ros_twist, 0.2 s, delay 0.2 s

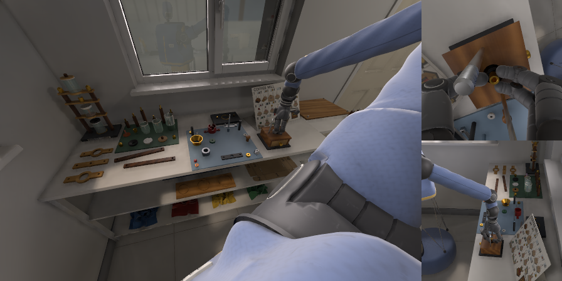R 390 -840 80, -3 3 -100, -56 83 4, 11, tips 0 -18 158, 15 16 160, -15 16 160. Base. Camera 116 -64 629, 57 -48 -66, -65 -76 0

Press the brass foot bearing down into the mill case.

twist: {linear: {x: -0.017, y: 0.020, z: 0.038}, angular: {x: -0.20, y: -0.18, z: 0.00}}
gripper: {position: 0.011}
thumb: {thumb_x: 0.000, thumb_y: 0.000, thumb_z: 0.000}
index: {index_x: 0.000, index_y: 0.000, index_z: 0.000}
middle: {middle_x: 0.000, middle_y: 0.000, middle_z: 0.000}
cmd_vel: {linear: {x: 0.000, y: 0.000}, angular: {z: 0.00}}
